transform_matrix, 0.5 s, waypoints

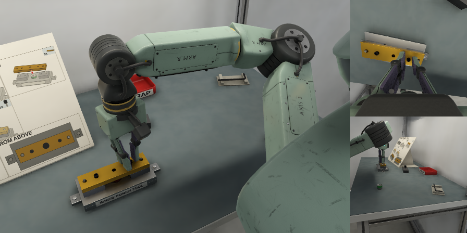R 571 116 74, 0 -1 -100, 5 -100 1, 16. Base. Camera 113 305 587, 63 -44 -64, -58 -81 -2
matrix: 0.999 0.053 0.005 0.571 0.053 -0.999 -0.008 0.116 0.004 0.008 -1.000 0.074; gripper: 0.016
base: 0.000 0.000 0.000

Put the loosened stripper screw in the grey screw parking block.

matrix: 0.427 -0.904 -0.001 0.570 -0.904 -0.427 -0.010 0.116 0.009 0.005 -1.000 0.074
